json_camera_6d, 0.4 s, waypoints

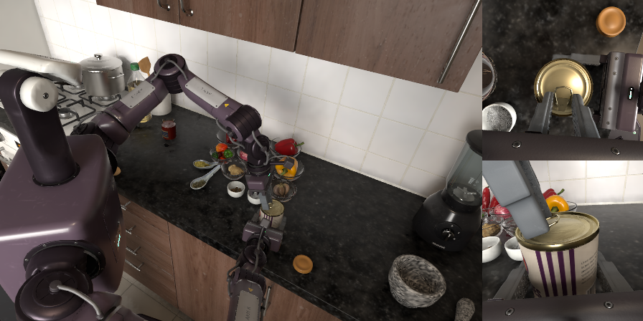R 96 182 989, 34 -41 85, 93 25 -25, 72. L 80 129 948, 21 83 52, -33 56 -76, 23. Camera 792, 6 -79 -61
{"right": {"position": [0.096, 0.182, 0.989], "rotation": [0.115, -0.878, -0.465, 0.934, 0.255, -0.250], "gripper": 0.072}, "left": {"position": [0.080, 0.129, 0.948], "rotation": [0.919, 0.016, -0.393, -0.334, 0.557, -0.760], "gripper": 0.023}}

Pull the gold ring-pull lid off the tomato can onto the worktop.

{"right": {"position": [0.097, 0.181, 0.990], "rotation": [0.122, -0.875, -0.469, 0.934, 0.261, -0.244], "gripper": 0.062}, "left": {"position": [0.075, 0.131, 0.951], "rotation": [0.815, -0.234, -0.530, -0.333, 0.559, -0.759], "gripper": 0.000}}
